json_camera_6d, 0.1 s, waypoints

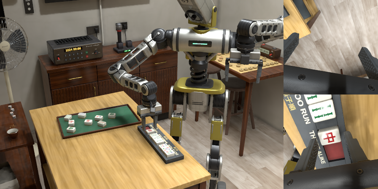R 39 161 1684, 2 91 41, -92 18 -34, 48. L 405 -63 1377, 2 91 42, 97 7 -21, 110. Base. Camera 903, -2 -91 -42
{"right": {"position": [0.039, 0.161, 1.684], "rotation": [0.381, 0.374, -0.845, -0.924, 0.176, -0.339], "gripper": 0.048}, "left": {"position": [0.405, -0.063, 1.377], "rotation": [0.222, -0.411, 0.884, 0.975, 0.073, -0.211], "gripper": 0.110}, "base": [0.000, 0.000, 0.000]}

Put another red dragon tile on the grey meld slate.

{"right": {"position": [-0.023, 0.143, 1.701], "rotation": [0.282, 0.394, -0.875, -0.959, 0.141, -0.245], "gripper": 0.048}, "left": {"position": [0.405, -0.063, 1.377], "rotation": [0.222, -0.411, 0.884, 0.975, 0.073, -0.211], "gripper": 0.110}, "base": [0.000, 0.000, 0.001]}
